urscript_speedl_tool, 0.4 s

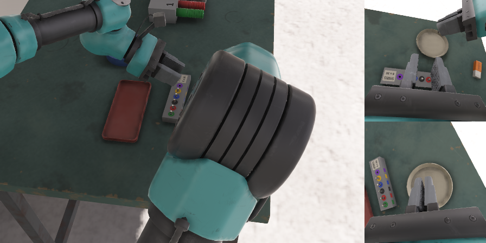R 82 727 615, 19 71 67, 91 13 -39, 4. L -36 694 690, 84 49 -22, -23 -4 -97, 26. Camera 804, -2 78 62, 100 3 0

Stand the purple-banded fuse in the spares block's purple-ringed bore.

speedl(in_tool([0.021, -0.026, -0.025, 0.57, 0.10, -0.26]), a=5) # right
rq_move(255) # right
speedl(in_tool([0.053, 0.020, -0.028, -0.18, 0.42, 0.02]), a=5) # left
rq_move(185) # left
